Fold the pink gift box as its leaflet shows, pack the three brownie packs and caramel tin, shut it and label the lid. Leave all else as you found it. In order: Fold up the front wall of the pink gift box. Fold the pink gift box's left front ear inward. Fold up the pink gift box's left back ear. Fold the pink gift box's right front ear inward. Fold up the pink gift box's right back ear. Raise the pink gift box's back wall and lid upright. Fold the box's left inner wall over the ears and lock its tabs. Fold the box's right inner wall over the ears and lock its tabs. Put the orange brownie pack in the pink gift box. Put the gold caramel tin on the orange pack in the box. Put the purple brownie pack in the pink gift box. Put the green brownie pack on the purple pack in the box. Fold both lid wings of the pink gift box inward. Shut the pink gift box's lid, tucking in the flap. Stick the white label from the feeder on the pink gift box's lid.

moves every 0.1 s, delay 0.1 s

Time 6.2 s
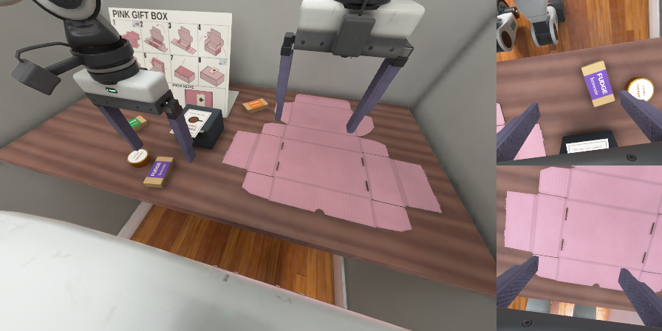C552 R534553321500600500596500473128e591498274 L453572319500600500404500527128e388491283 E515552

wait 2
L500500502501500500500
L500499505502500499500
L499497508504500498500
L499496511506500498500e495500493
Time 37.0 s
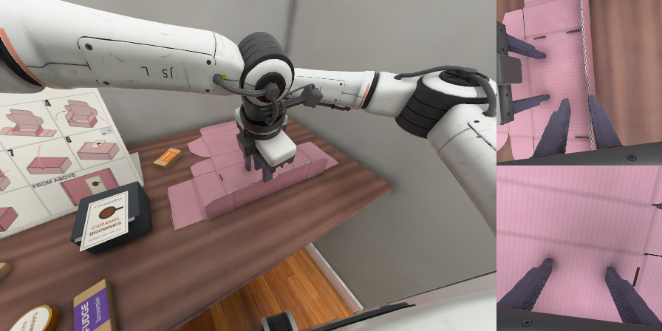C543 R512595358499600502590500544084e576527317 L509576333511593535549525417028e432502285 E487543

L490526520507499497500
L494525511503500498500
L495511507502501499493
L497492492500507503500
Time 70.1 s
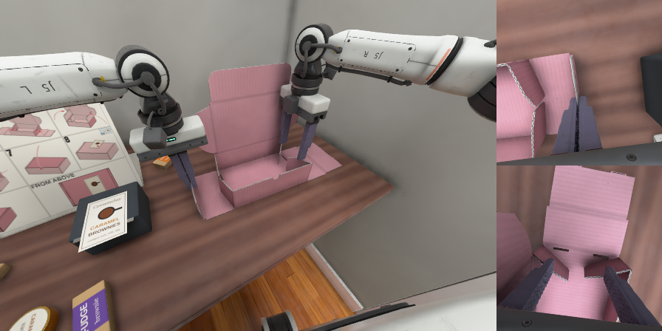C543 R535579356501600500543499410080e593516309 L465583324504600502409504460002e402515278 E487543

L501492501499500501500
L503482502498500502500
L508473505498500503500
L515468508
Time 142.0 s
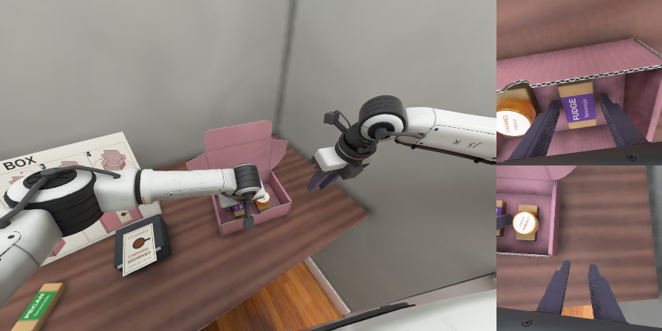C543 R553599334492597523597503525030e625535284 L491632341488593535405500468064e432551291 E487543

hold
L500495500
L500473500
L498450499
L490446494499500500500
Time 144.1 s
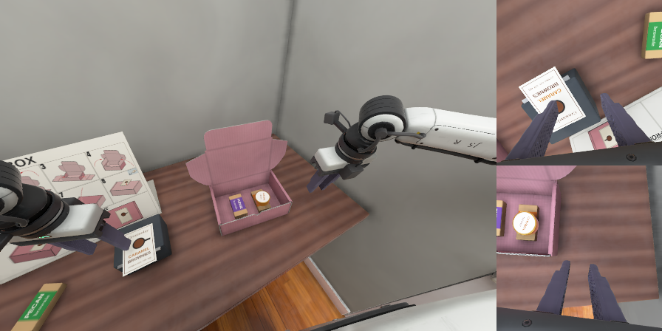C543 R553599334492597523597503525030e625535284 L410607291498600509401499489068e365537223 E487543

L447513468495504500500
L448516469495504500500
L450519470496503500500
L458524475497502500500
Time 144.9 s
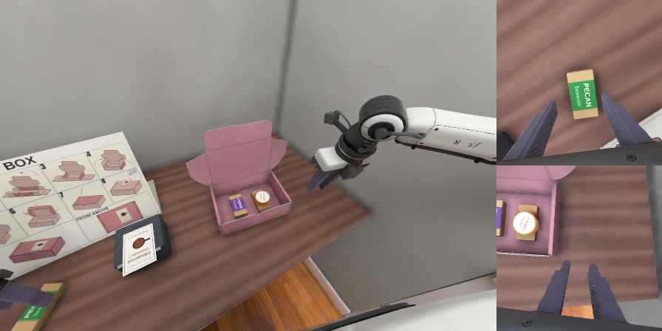C543 R553599334492597523597503525030e625535284 L375621271500600500400500497071e367537198 E487543

hold
L500502500500500501497
L498512499500500500496
L497524498
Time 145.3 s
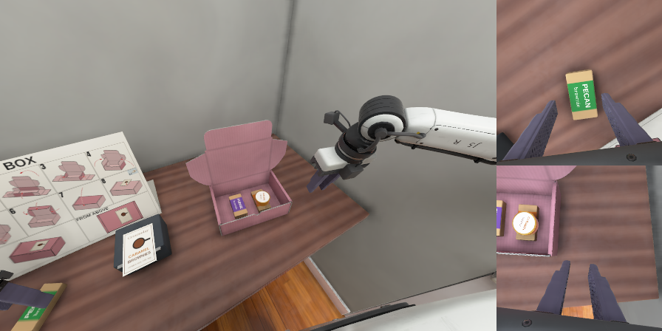C543 R553599334492597523597503525030e625535284 L375622271499600500400499497071e367537198 E487543

L497528499
L499524499
L500514499
hold
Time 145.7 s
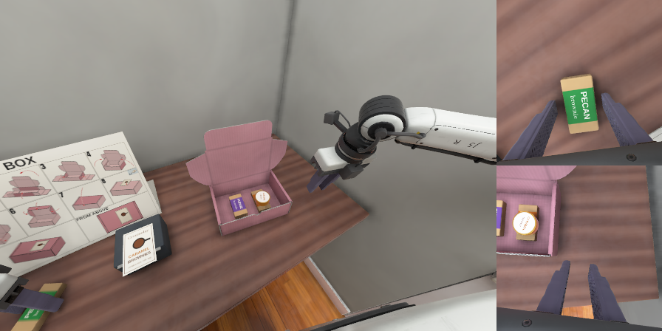C543 R553599334492597523597503525030e625535284 L374633270500600500400500497071e366538201 E487543

hold
L500500500500500500497
hold
L500500500500500500497
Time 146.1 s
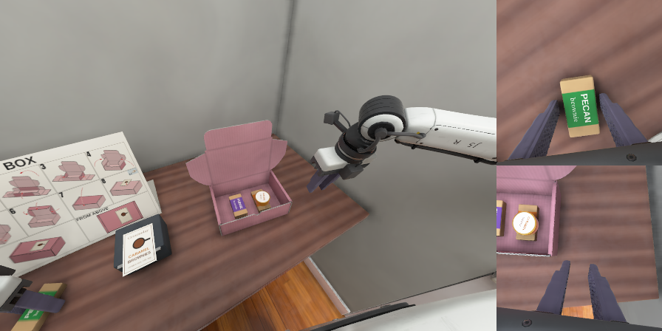C543 R553599334492597523597503525030e625535284 L374633270500600500400500497064e366538201 E487543

hold
L500500500500500500497
hold
L500500500500500500497
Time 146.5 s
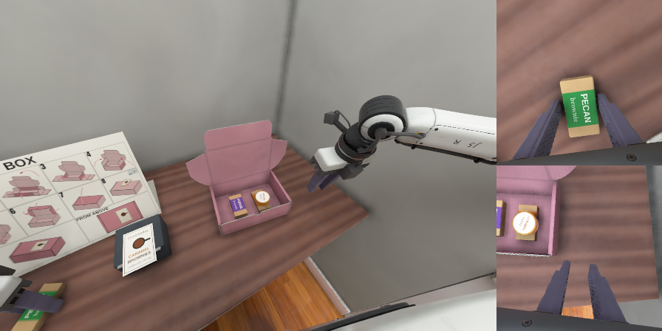C543 R553599334492597523597503525030e625535284 L374633270500600500400500497058e366538201 E487543

hold
L500500500500500500497
hold
L500500500500500500497
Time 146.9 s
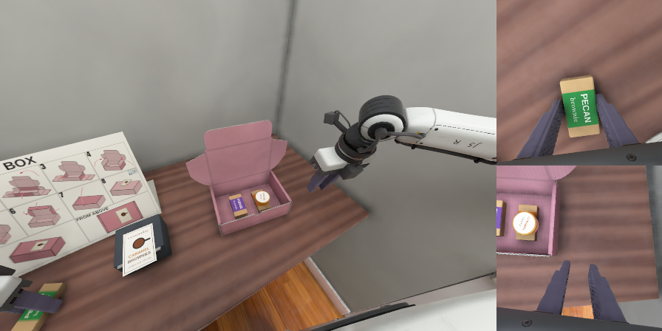C543 R553599334492597523597503525030e625535284 L374633270500600500400500497052e366538201 E487543

hold
L500500500500500500497
hold
L500500500500500500497
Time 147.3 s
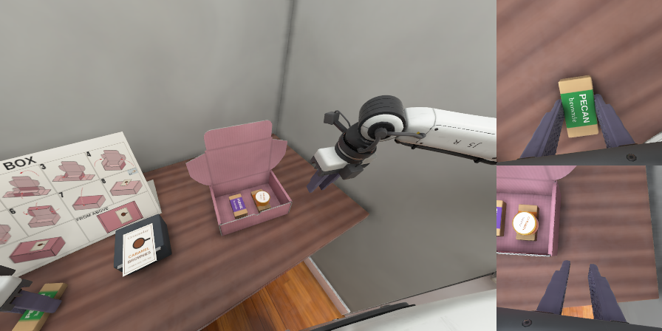C543 R553599334492597523597503525030e625535284 L374633270500600500400500497047e366538201 E487543

hold
hold
R494491514496512502500e489492514 L509480506500500500496
R488482529493524505503 L520460513500500500509
R485477535491530505500 L531456520
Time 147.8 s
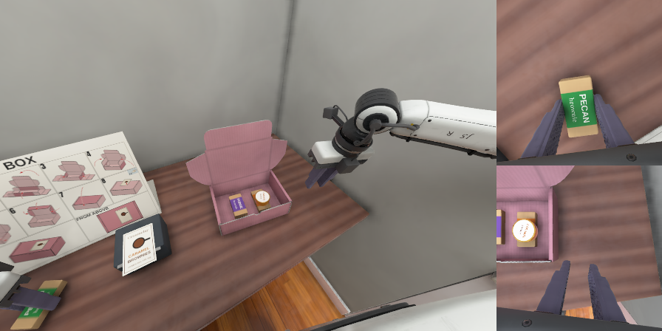C543 R550595341492598519599507507030e621532290 L378625273500600500400500497046e366538201 E487543

R485478534491533505504 L540462524499499500500
R485479532491534505500e483494516 L545468527499498500500e496496539
R486480529491534504500e471489523 L548472529500498500500
R486482529490534502500 L550476530500498500500
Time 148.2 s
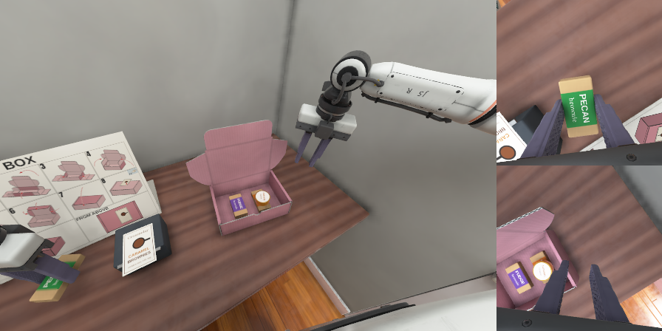C543 R544586354491599508590511457034e608528302 L397610284499600500400499494047e365537217 E487543

R485483530491534501500 L551483530500498499500
R485484532491534501500 L552488532501498499500
R485485534492533500500 L553493531501497499500
R486488533493530499500 L551499530500497499500
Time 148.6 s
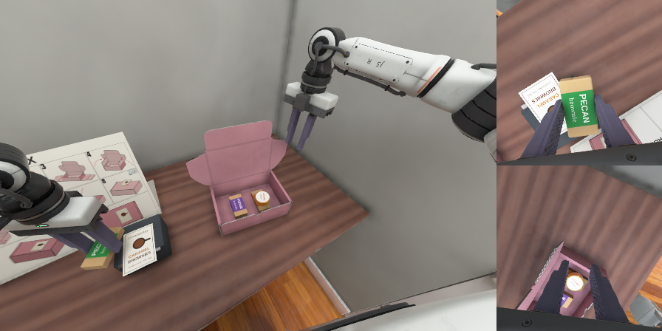C543 R537579368492600497557503418034e589524312 L420605297499600500400499491047e370535242 E487543

R488490530494527499500 L548502528500497499500e524497550
R492493521496518499500 L549503529501497499500
L551504531501496500500
R501499503501501500500 L554503532501496500500
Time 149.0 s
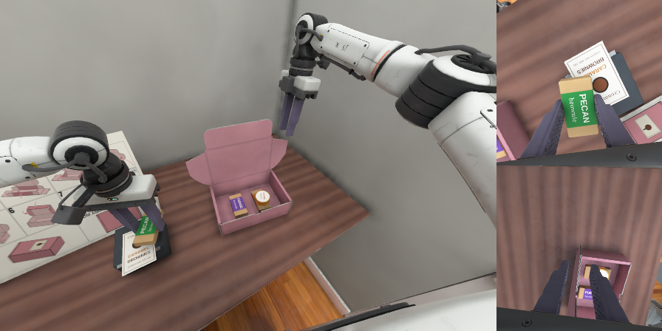C543 R534575376492599492533495406034e573522316 L442605310499600499401499486047e383534265 E487543

L554502532501495499500
L554501532501495499500
L553501532501495500500
L553501532501494500500
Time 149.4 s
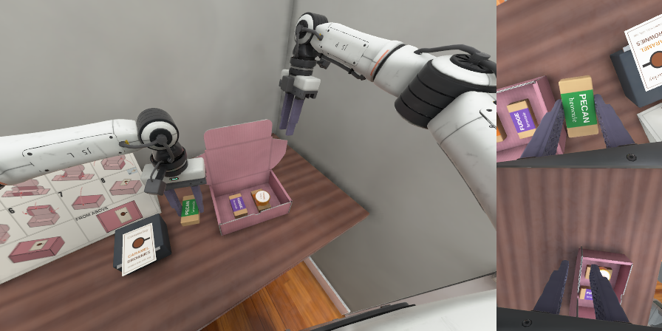C543 R534575377491599493533496406034e573522316 L466606323499600499402499478047e404535282 E487543

L553502532501494500500
L550509531501494499500
L546518528502495499500
L532530521502497500500
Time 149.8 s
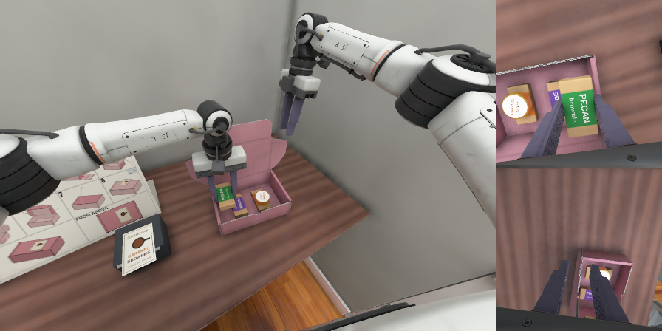C543 R534575377491599493533496406034e573522316 L488610336500600499405499469047e428538291 E487543

L516539512501498500500
L505538505
L500530502501500499518
L499517501
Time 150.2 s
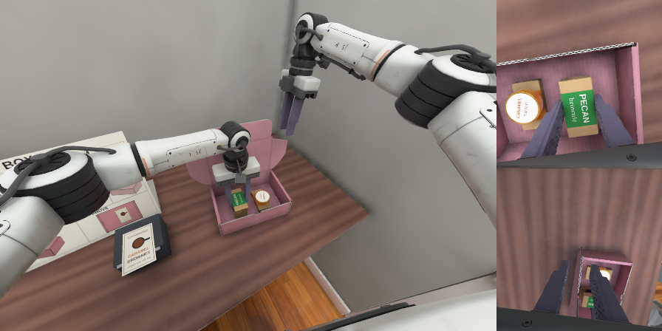C543 R534575377491599493533496406034e573522316 L493625339500600499405500468047e436546292 E487543

L499507500
L499501500
hold
hold
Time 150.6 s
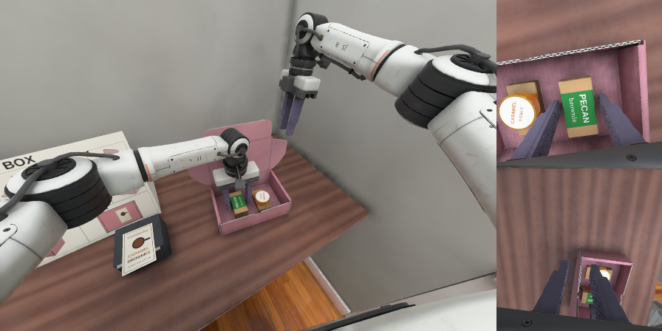C543 R534575377491599493533496406034e573522316 L492627339500600500405500468065e435547292 E487543

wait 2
L500499500
L500483500
L499460500500499500497
L495447497500492498500
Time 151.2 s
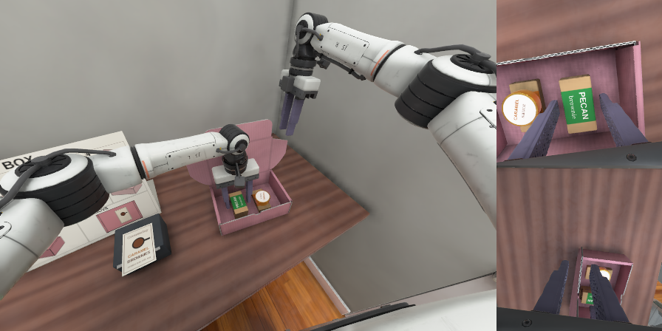C543 R534575377491599493533496406034e573522316 L492619339500600500406500467065e434543292 E487543

L489446492500483496500
L482453488500474493500
L477461485500467491497e451482485
L473467486498463489500
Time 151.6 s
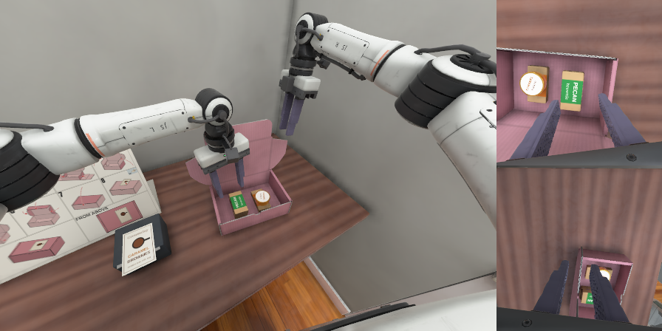C543 R534575377491599493533496406034e573522316 L485598334509600503424509436059e418533289 E487543

L470469491496462488497
L466470500495463488500
L462469509494463488497
L459472517492463487500
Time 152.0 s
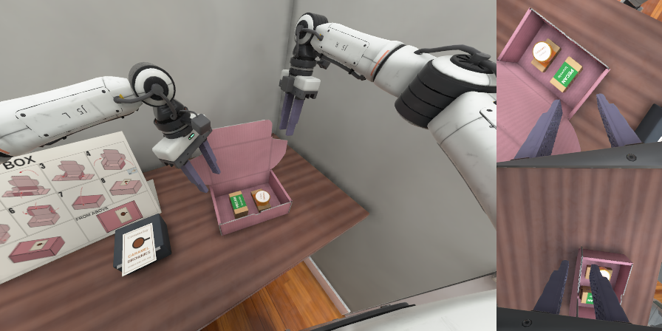C543 R534575377491599493533496406034e573522316 L470584334525597507473514405053e399530279 E487543

L457477524491464487497
L458486527490466488500
L461495527490469488497
L474501519494479492500
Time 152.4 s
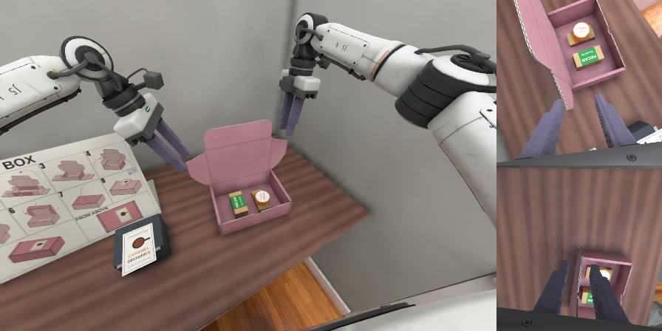C543 R534575377491599493533496406034e573522316 L452577345539592509525499403047e392532274 E487543

L489501508498491497497
hold
L501500500500501501497
hold
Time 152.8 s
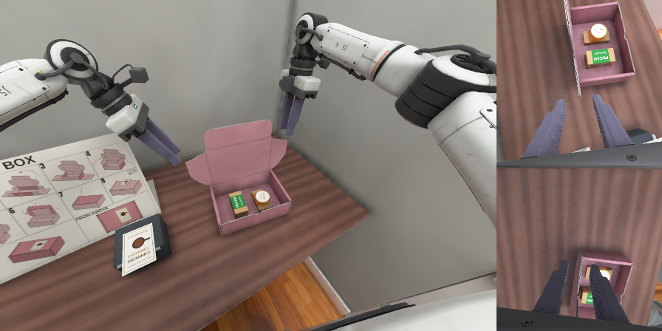C543 R534575377491599493533496406034e573522316 L450578347541591510532496405041e391532274 E487543

L500500500500500500497
hold
R500501500500500500497 L500500500501500500494
R499511499 L506513502
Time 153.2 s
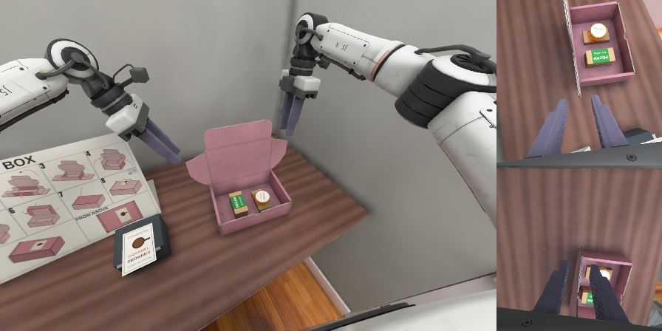C543 R534575377491599493533496406034e573522316 L450578347541591511532496405032e391532273 E487543

R498524498 L513529504500500500496
R498533498 L518539506
R497535498500500500469 L517540506501500500472
R497524498 L512529504e504509503
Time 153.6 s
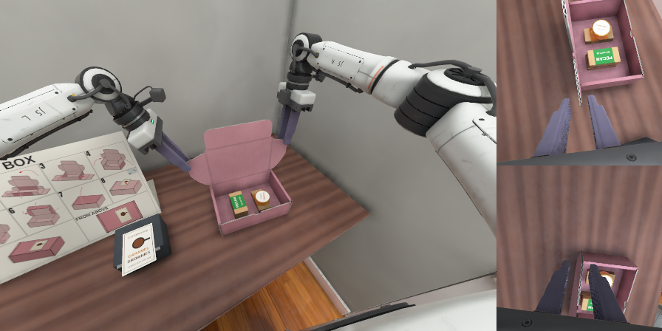C543 R533588376492599493533496406009e576528316 L456592349541591511532497405007e394539276 E487543

R499509499
L502509501
hold
R499505500499501500500 L502509501499498500500
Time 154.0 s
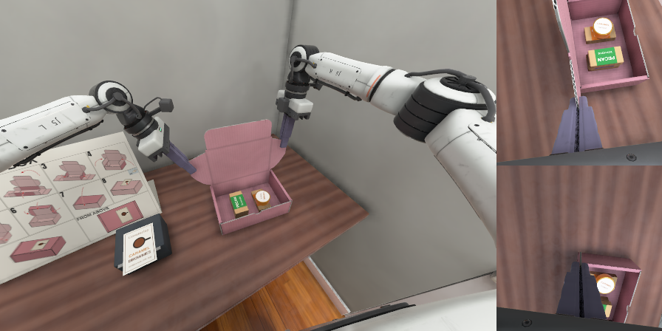C543 R533589376492599494533497406002e577529317 L457594350541591511532497405002e394539277 E487543

R499505499499503500500 L503509500500496500500
R500505496500509500500 L504509497501490500500
R501505492501516500500e520498495 L506509494501484500500
R501505488502523501500e527496492 L508509491502477501500
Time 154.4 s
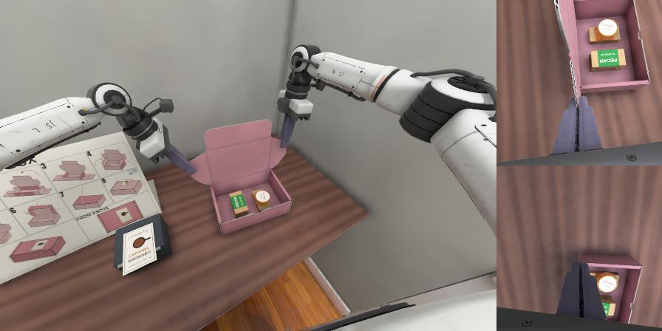C543 R533590375491600497519499402002e582528316 L457594348538591518545499411002e391538274 E487543

R501505485503529501500 L511509489503471501500
R500506482503533502500 L513510488504466500500
R498506482502536502500 L515510488503464500500
R496506482502537503500 L517511490503463499500
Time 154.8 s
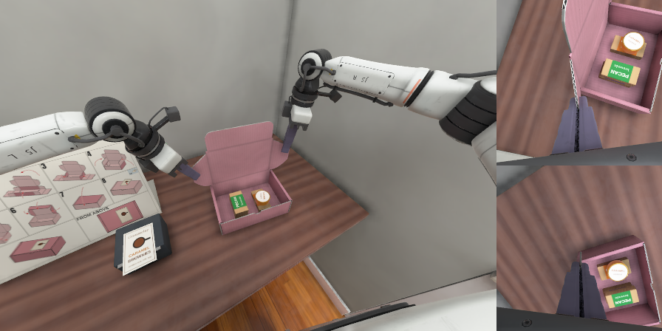C543 R533590368488599508472505404002e595527310 L462594342522589540582505443002e387534270 E487543

R494507482502537503500 L517511492503463498500
R492507483501537504500 L518511494503464497500
R491506485501537505500 L518511497503464497500
R490507486501535505500 L517511499504466496500
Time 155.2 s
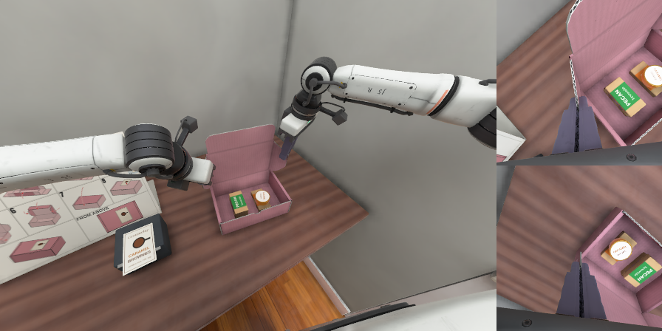C543 R531591360489597520425505434002e601527307 L469595339498584554600505495002e399534280 E487543

R490507487502531506500 L515511499505469496500
R492508489504526506500 L513512499506475497500
R494508490505520506500 L510512499507481498500
R498511490509512506500 L507515496510489500500
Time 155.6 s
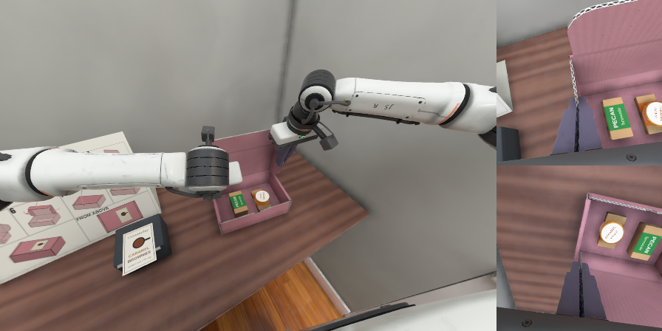C543 R527593355489594532405500468002e604528305 L475597337478577560594500534002e415538288 E487543

R502515488514504506500e522508485 L505518493514496503500e520503506
R505518487517501506500 L504521491517500506500
R505519487518500506514 L504521491517501506500
R503514490512500504500 L502516494511501504500e530487507
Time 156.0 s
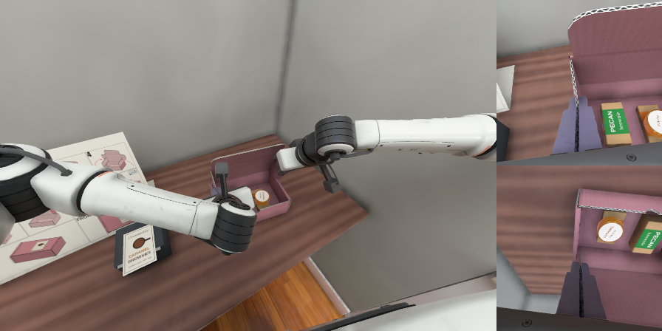C543 R529599349481579558404498472002e615535296 L476604333470555578593497537002e426543291 E487543

R501507495502500501516 L500509498503502502500e518471505
R501499498496500499500 L498505500497503501500
R501493495493499498500 L498505500497503501500
R505479488492498496500 L498505500497502500500
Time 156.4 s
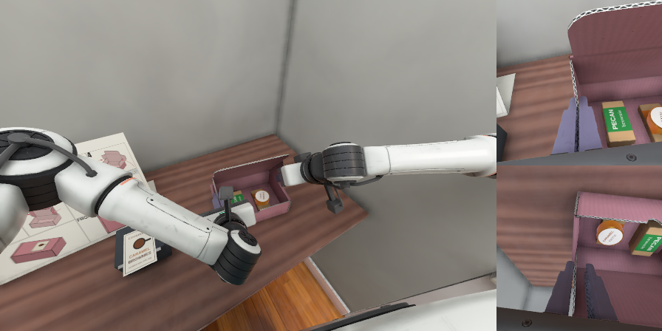C543 R530600347480580557404497471018e616535295 L477605333471550581594499534002e432536292 E487543

R510466482491495494505 L498505500497502500500
R515467487490485488500e505489493 L498505500497503501500e499489499
R519477498489473482500e502483495 L498505500496503501500
R518483507488464479508
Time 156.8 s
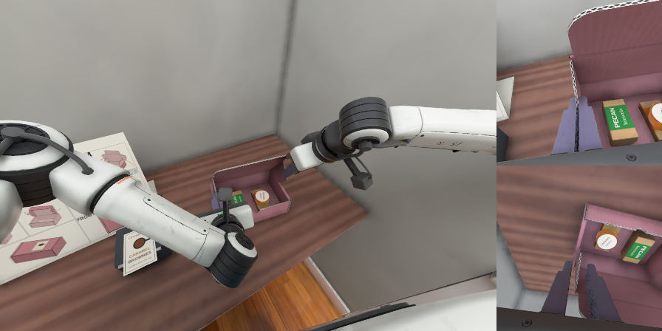C543 R536587342484590541413507450023e618528292 L476605333473550582595501531002e432533292 E487543

R513482514489458479500
R505482519489455481513
R496481525490453483500
R490480528491452485513
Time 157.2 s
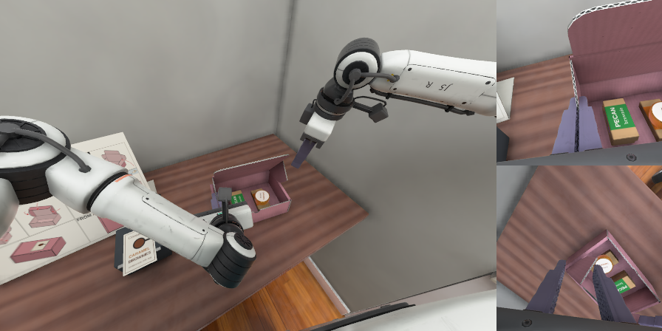C543 R538578350491598517466514407044e608521300 L476605332473550582595502530002e432532292 E487543

R489479529490452488500
R482483522491458491505e451487523
R469490508494469495500e454489518
R459496494497482497500
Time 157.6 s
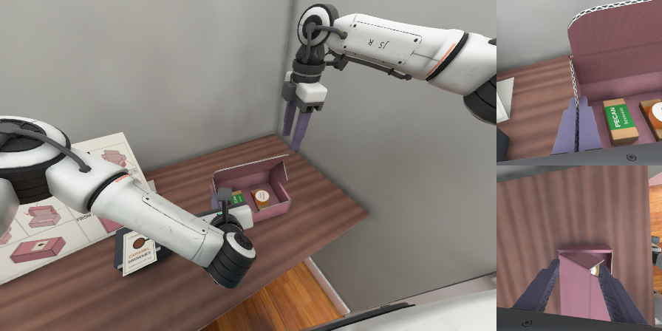C543 R529571358499600501527501404062e587516311 L476605332473550582595502530002e432532292 E487543

R454501484499493499500
R461506479
R476509477500500500500
R490513480500500500503
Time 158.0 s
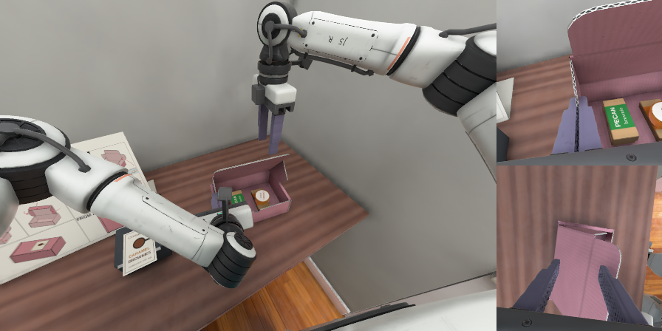C543 R513573349501600500533499406062e578516314 L476605332473550582595502530002e432532292 E487543

R499517485
R503521489
R503525492
R502525496500500501497 L499503501
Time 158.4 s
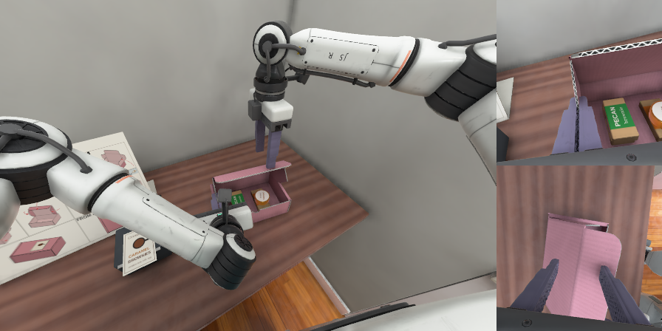C543 R514580343501600499533499406065e581519314 L476605332473550582595501530002e432533292 E487543

R500523500
R500519502501501500489
R500517503
R499516504502500501496
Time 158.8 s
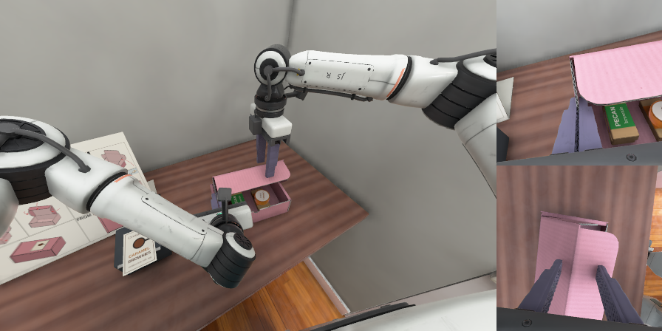C543 R514587343501600500533499406054e582522314 L476605332473550582595502530002e432532292 E487543

R499514506504500502500
R498512508507500503494
R498511509509500503500e509500497
R497511510509500503490
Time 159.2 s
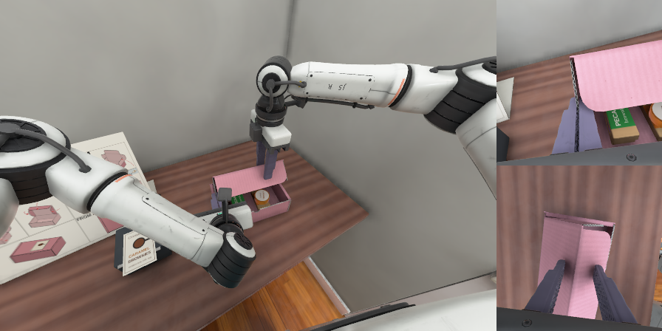C543 R513590345498600508533509406045e585523313 L476605333473550582595502530002e432532292 E487543

R497512511509500504500
R497512511509501504490
R497512511509502504490
R497511511507502503490
